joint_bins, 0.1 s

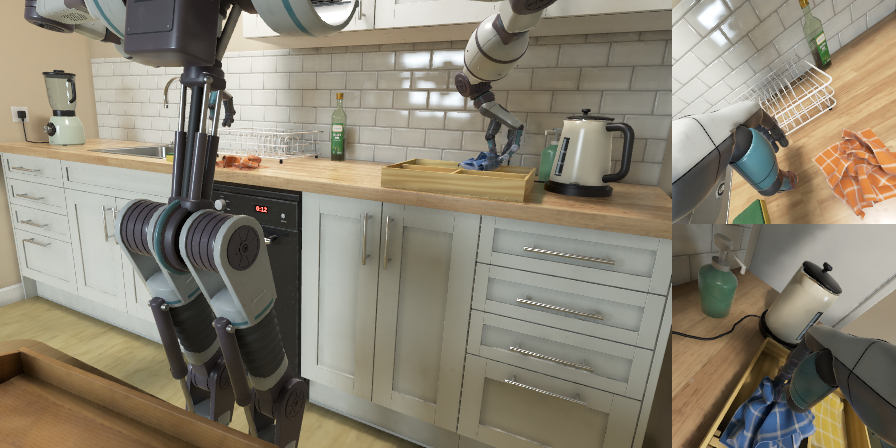R joints 110 39 -124 75 76 -85 129, 792 -423 1002, 0 4 -100, -2 -100 -4, 0, tips 22 40 153, 31 59 154, 6 59 153. L joints 120 82 -121 97 79 -43 20, 660 594 1072, 0 1 -100, -100 0 0, 45, tips 22 -25 153, 30 -91 154, 5 -91 155. Torso joints 552. Base. Camera -654 -606 1128, 86 45 -25, 47 -88 3

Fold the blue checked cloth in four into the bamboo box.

127 128 128 126 127 129 127 0 128 128 128 128 128 128 128 128 128 128 128 128 128 128 128 128 98 128 128 128 128 128 128 128 128 128 128 128 128 128
